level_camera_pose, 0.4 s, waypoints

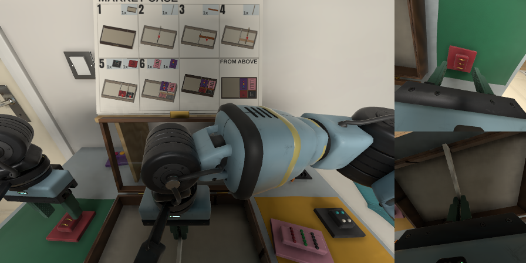R -35 338 145, 0 100 0, -100 0 0, 5. L -322 345 190, -1 100 0, -100 -1 5, 60. Base. Head 0 32. Camera 414, 0 53 85, 100 0 0
R491584286500600500400500500005 L419586298499600500400499505060 B500500500 E500500

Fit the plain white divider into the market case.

R491585286500600500400500500000
